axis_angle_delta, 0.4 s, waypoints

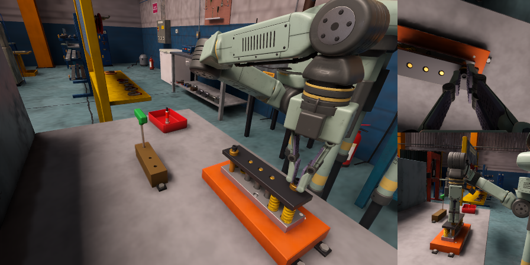R 332 431 134, 0 0 -100, -77 63 0, 11. Base. Camera 497 738 364, 8 -89 -45, -99 -10 3

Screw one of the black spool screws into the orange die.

position: -0.1 0.1 0.0; rotation: 0.00 0.00 -1.00 52.2; gripper: 0.0
base: 0.0 0.0 0.0
